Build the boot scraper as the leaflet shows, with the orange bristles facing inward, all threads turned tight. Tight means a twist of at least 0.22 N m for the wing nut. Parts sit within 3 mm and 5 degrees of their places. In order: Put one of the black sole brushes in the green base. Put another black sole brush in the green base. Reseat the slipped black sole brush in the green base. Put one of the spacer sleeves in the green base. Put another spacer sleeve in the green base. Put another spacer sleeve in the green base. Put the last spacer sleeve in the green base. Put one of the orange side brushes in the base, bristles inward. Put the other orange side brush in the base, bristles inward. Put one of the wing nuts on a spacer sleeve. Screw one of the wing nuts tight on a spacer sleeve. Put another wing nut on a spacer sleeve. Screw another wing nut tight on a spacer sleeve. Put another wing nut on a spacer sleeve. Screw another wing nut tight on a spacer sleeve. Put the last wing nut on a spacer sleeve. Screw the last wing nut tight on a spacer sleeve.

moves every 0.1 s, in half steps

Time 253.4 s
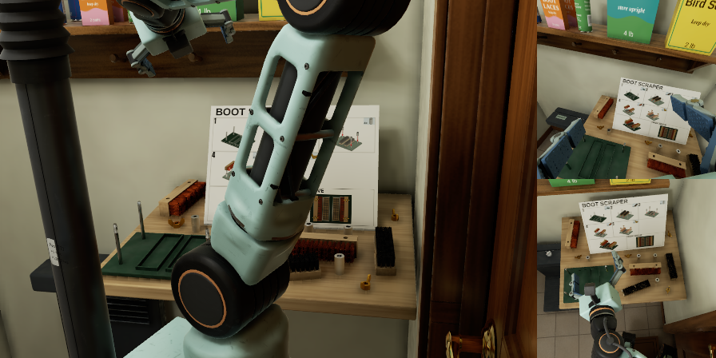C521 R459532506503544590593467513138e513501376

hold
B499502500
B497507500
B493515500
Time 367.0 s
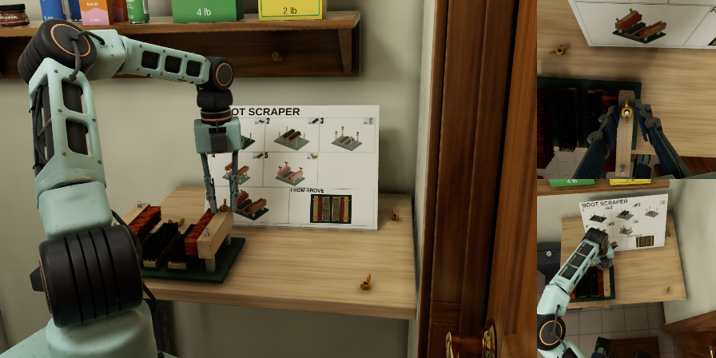C521 R466617535500600499599500513023e416527466

R500502500
hold
hold
hold
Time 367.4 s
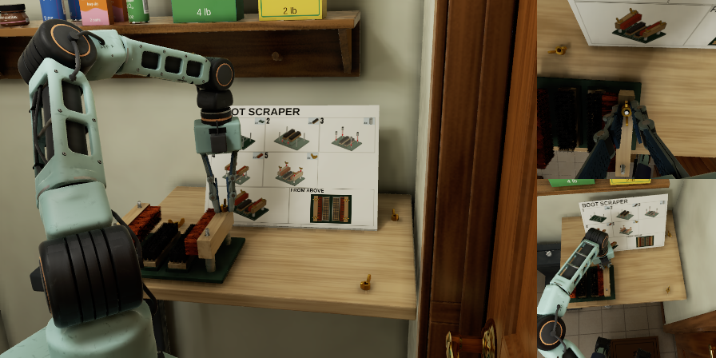C521 R466617535500600499599500513016e416527466

hold
R498502501500542500500
R498500501502586499500
R498500501502600499500
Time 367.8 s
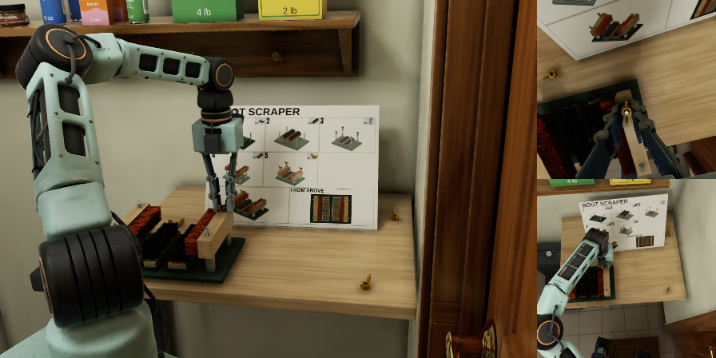C521 R467617535500600500596500472016e414528467

R498500501500600500500
R498500501500602500500e477532513
R498500501500602500500
R498500501500602500500
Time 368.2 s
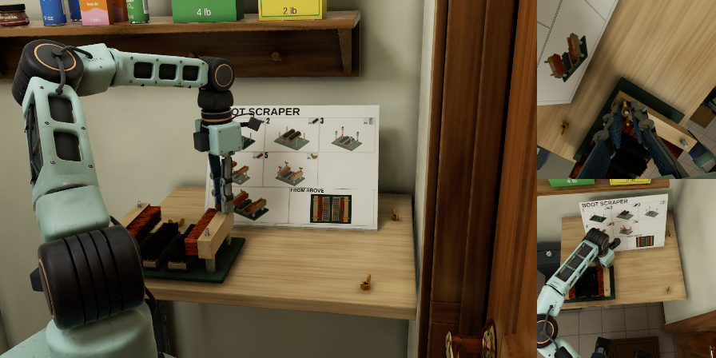C521 R466617535500600500549500413016e409534470

R498500501500598500500
R499500502500584500500
R499500502500572500500
R499500502500566500500
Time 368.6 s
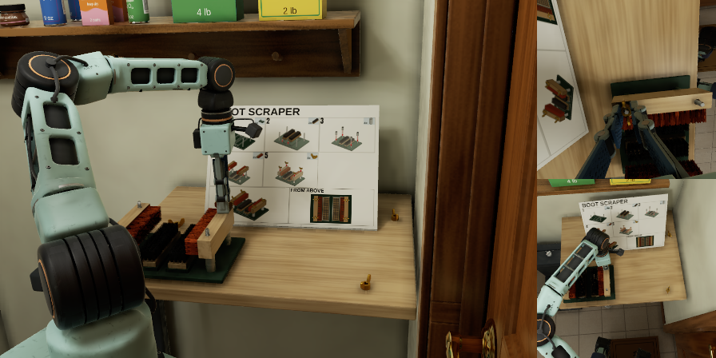C521 R466617535500600500490500400016e407539472

R499500502500564500500
R499500502500564500500
R501500502502562499500
R501500502501550498500
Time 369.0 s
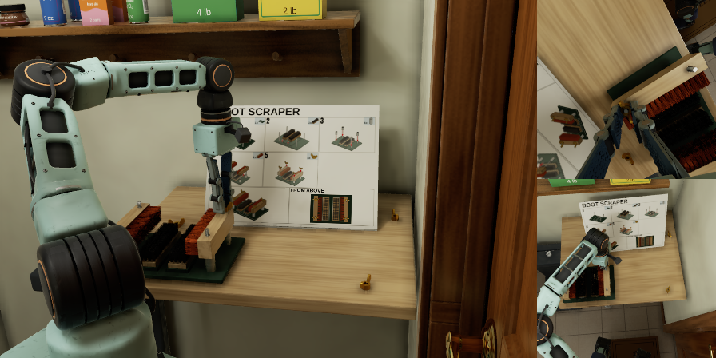C521 R466617535500600500448500415017e405542473

R502500499500532500500
R502500499500524500500
R502500499500522500500
R502500499500522500500e495512506
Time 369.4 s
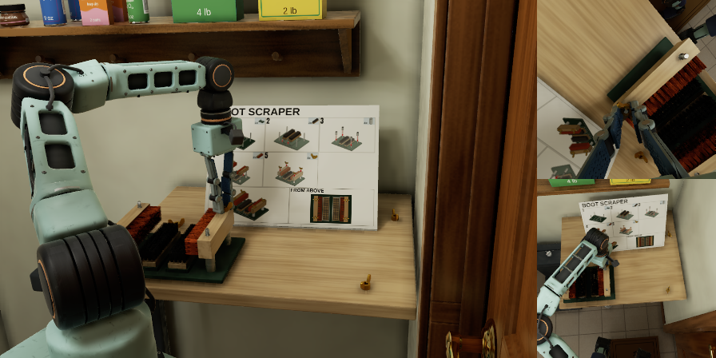C521 R466617535500600500433500425017e404543473

R500500500500526500500
R500500500500542500500
R500500500498556501500
R500500500500486500500
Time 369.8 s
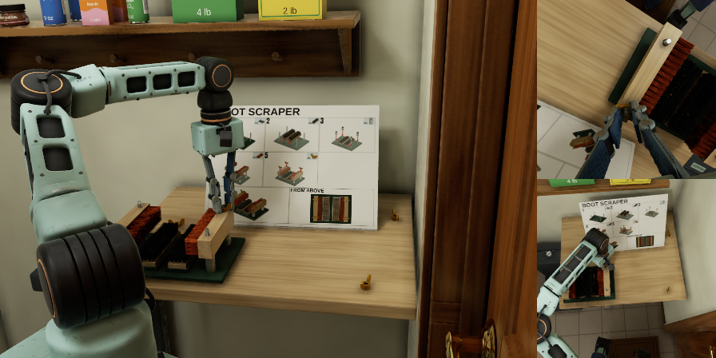C521 R466617535500600500417500444017e403546474

hold
hold
hold
hold
R500500500500500500529
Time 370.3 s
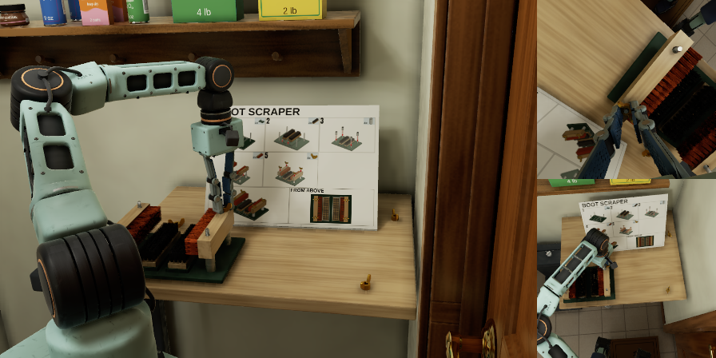C521 R466617535500600501426500432017e403544473

hold
hold
hold
hold
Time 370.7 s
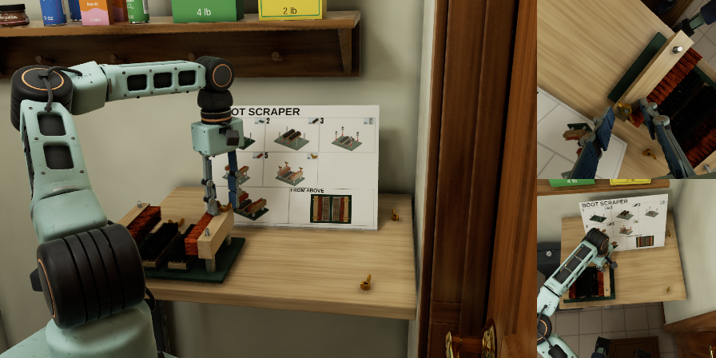C521 R466617535500600501426500432046e404544473

hold
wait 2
R500462500498494499500
R508428500496484495497
R555436503498464486500
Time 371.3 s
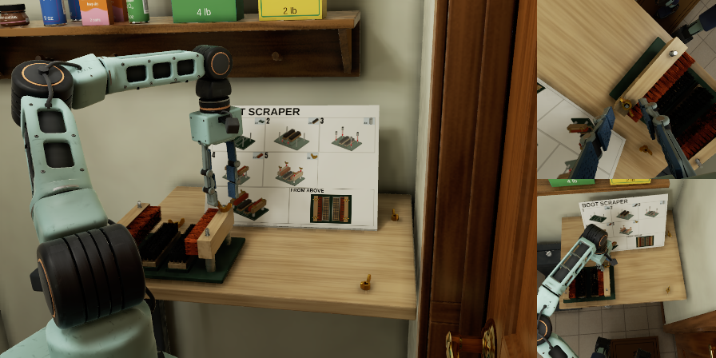C521 R467609535502600499430501428046e405541472

R602468505500442477494
R626490509502432472500
R626498509502434472500e531500512
R628502510504434470497e531500512
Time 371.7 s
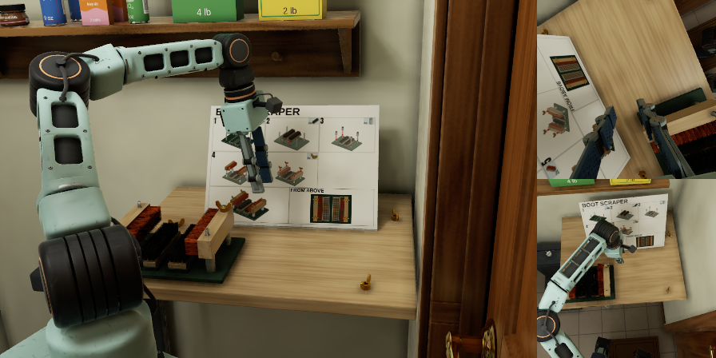C521 R488605536517598504465509407040e413540475

R631506512504434470495
R626506509504436470500
R628506508504434470497
R624508511504436472500
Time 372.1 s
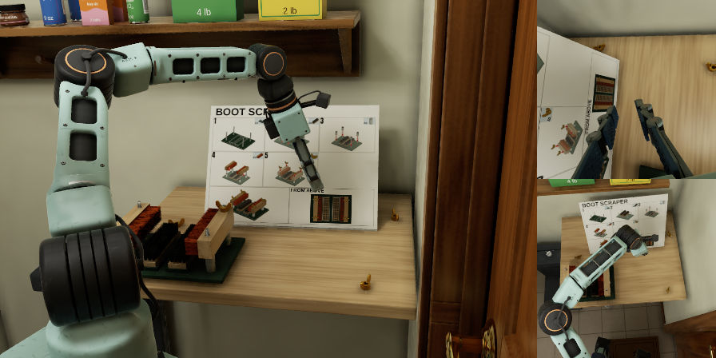C521 R519606539533592520523513404032e423537476

R625512515506436471500
R625520522506432471500
R619528528508432471496
R607542539511434474500e623506493
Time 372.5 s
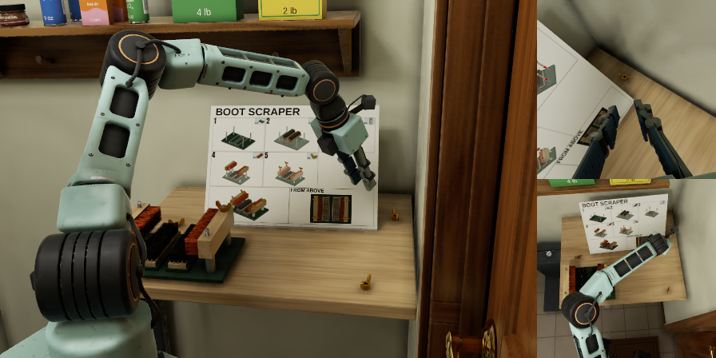C521 R543609543536585539564508423030e445533475

R594554551512436476500
R571566558513446481500
R547566559513456488500
R525554549512470492500
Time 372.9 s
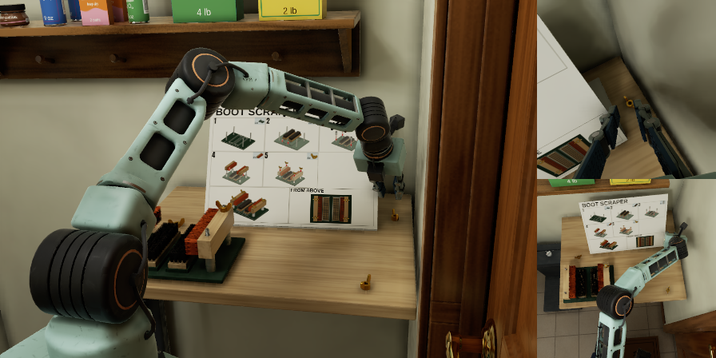C521 R562623555525575561592500462028e470543474

R513540536509482495500
R504522520506492498500
hold
hold
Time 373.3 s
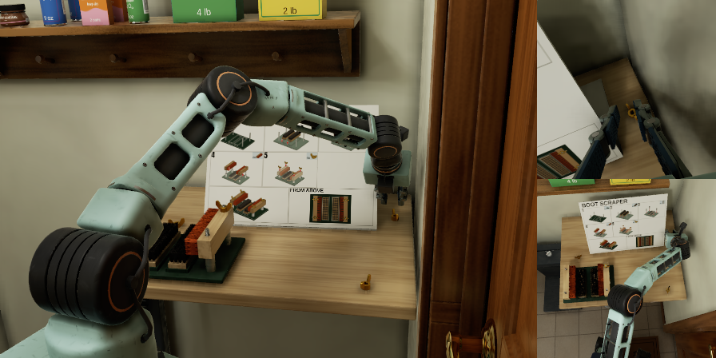C521 R564628560521572566595500470028e476548475

hold
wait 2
R499500502
R499502502
R499502502
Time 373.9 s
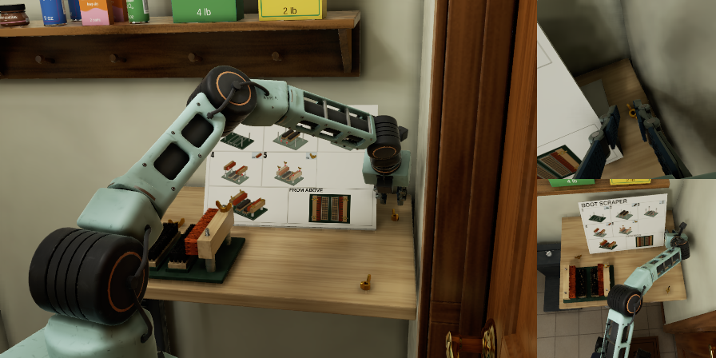C521 R563629560521572566595500469028e476548475

hold
hold
R507514502
R514530504
R514540506
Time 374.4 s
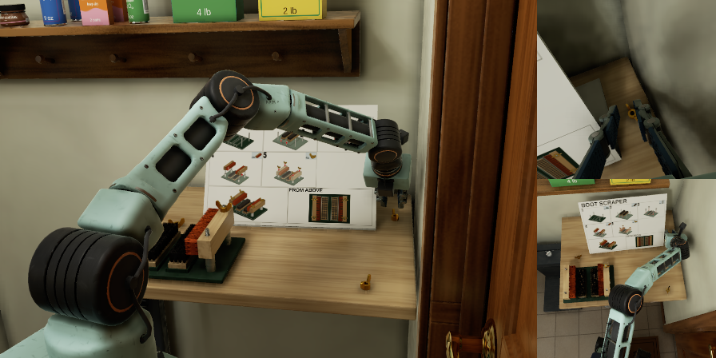C521 R564632561521572566595500470028e478551475

R509536510
R503530510
R502522506
R501512502
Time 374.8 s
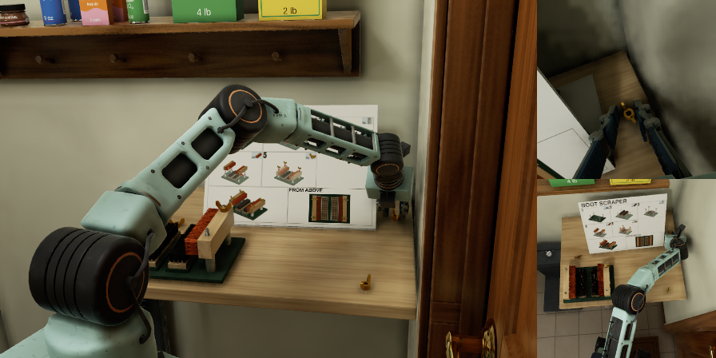C521 R566639563521572566595500469028e480556476

hold
R500500500
R500500500500500500480
hold
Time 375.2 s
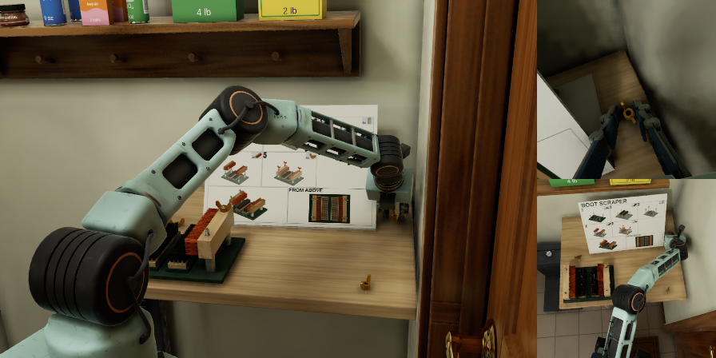C521 R566639563521572566595500469025e480556476

hold
hold
hold
hold
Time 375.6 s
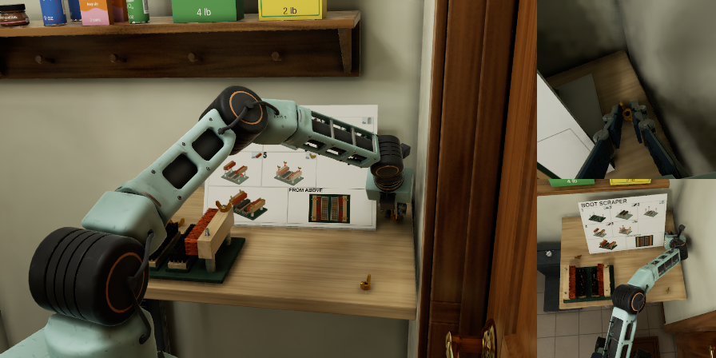C521 R566639563521572566595500469017e480556476

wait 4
R501498498
hold
hold
hold
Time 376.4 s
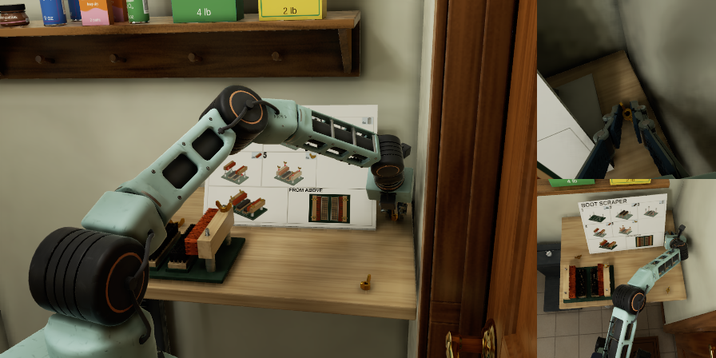C521 R566639563521572566595500469017e480556476

R492484471
R480464445500504500500
R474430447500514500500
R468412463498524501500
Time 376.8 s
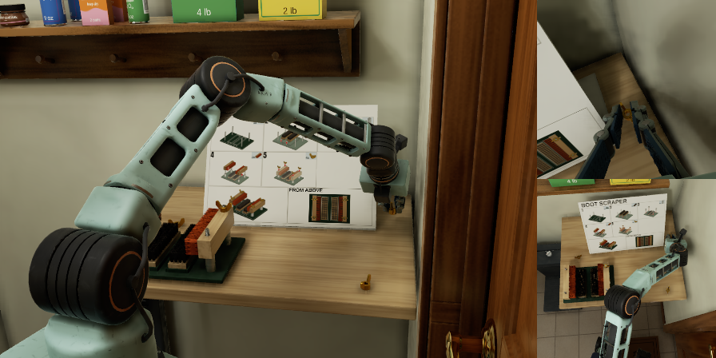C521 R563631554525571566594500465017e474544474

R441420461498536501500
R410442449498544501500e361416482
R394464444498546501500
R392474444498548501500
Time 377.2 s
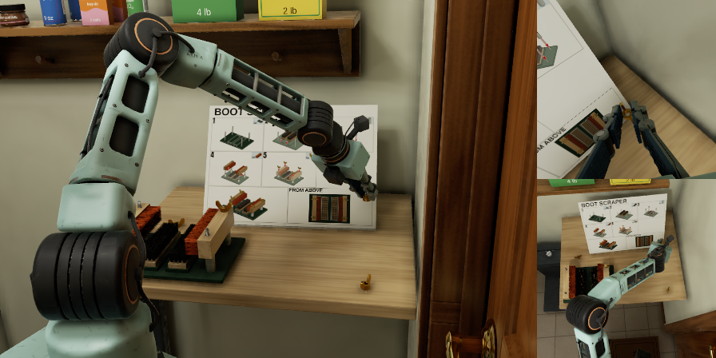C521 R543617543545572553576500435017e447526469

R394480446498546501500
R397484447498544501500
R399486446498544501500
R397482447499544498500
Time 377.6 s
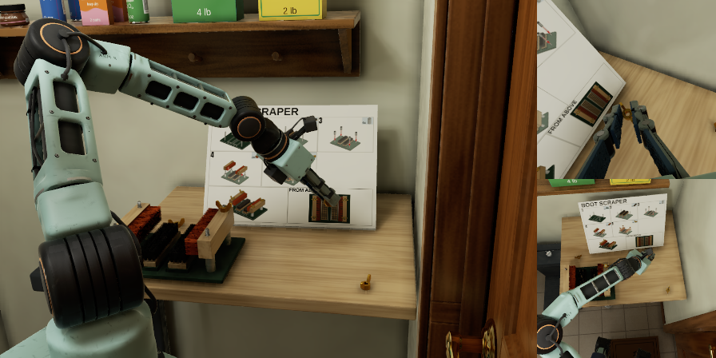C521 R520613531559573536551501414017e414526465

R395478448499544498500
R394478446499546498500
R389478443499548498500
R387478442499548498500
